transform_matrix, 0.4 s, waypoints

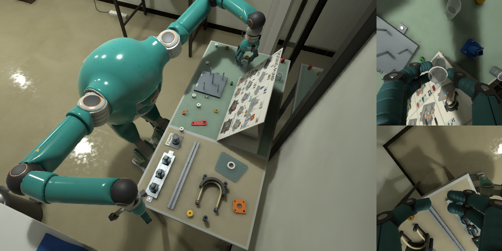R 458 -393 117, 0 0 -100, -98 22 0, 24, tips 0 -21 130, 12 20 131, -12 20 131. L 408 447 136, 0 2 -100, 64 77 1, 23, tips 0 20 145, 12 -20 146, -12 -20 147. Base. Camera 690 -416 965, -30 41 -86, 81 59 0
right matrix: -0.217 -0.976 0.001 0.458 -0.976 0.217 0.000 -0.393 0.000 -0.001 -1.000 0.117; gripper: 0.024; thumb: 0.000 -0.021 0.130; index: 0.012 0.020 0.131; middle: -0.012 0.020 0.131
left matrix: -0.767 0.642 -0.001 0.408 0.642 0.767 0.017 0.447 0.012 0.013 -1.000 0.136; gripper: 0.023; thumb: 0.000 0.020 0.145; index: 0.012 -0.020 0.146; middle: -0.012 -0.020 0.147
base: 0.000 0.000 0.000

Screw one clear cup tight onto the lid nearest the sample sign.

right matrix: -0.215 -0.977 0.001 0.458 -0.977 0.215 0.002 -0.393 -0.002 0.000 -1.000 0.118; thumb: 0.000 -0.020 0.130; index: 0.012 0.019 0.131
left matrix: -0.804 0.594 -0.005 0.405 0.594 0.805 0.005 0.301 0.007 0.001 -1.000 0.135; gripper: 0.008; thumb: 0.000 0.005 0.140; index: 0.012 -0.008 0.142; middle: -0.012 -0.007 0.143
